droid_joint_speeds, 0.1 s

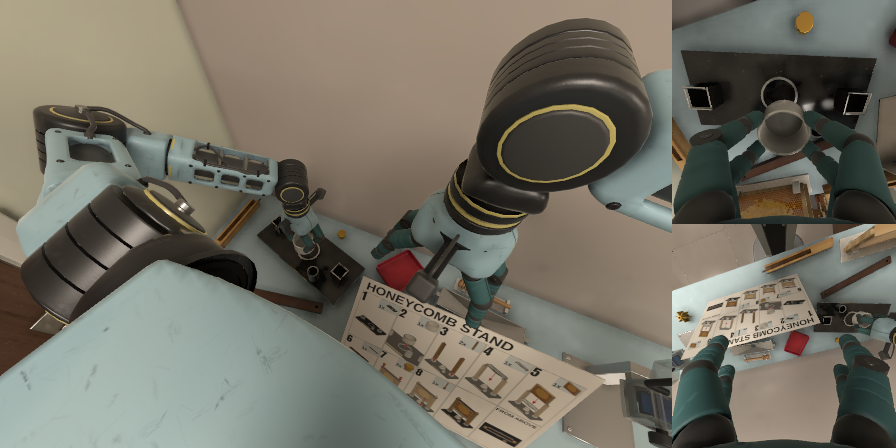R joints 103 10 -79 113 107 -97 16, 283 44 1294, 0 0 -100, 0 100 0, 112, tips 19 -66 131, 19 66 131, -19 66 131, -19 -66 131. L joints 14 82 -50 121 63 -65 132, 322 345 987, 0 0 -100, 0 -100 0, 39, tips 19 27 130, 19 -28 131, -19 -28 131, -19 27 130. Torso joints 915. Base. Camera 107 48 1602, 42 35 -84, 65 -76 0

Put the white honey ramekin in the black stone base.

[0.00, 0.00, 0.00, -0.01, 0.00, 0.00, -0.01, 0.00, 0.000, 0.000, 0.000, 0.000, 0.000, 0.000, 0.000, 0.000, 0.000, 0.000, 0.000, 0.000, 0.02, -0.21, -0.02, -0.27, -0.05, -0.01, -0.14, 0.78, 0.000, 0.000, 0.000, 0.000, -0.010, 0.000, 0.000, 0.000, 0.000, 0.000, 0.000, 0.000, 0.000, 0.000, 0.000, 0.00]
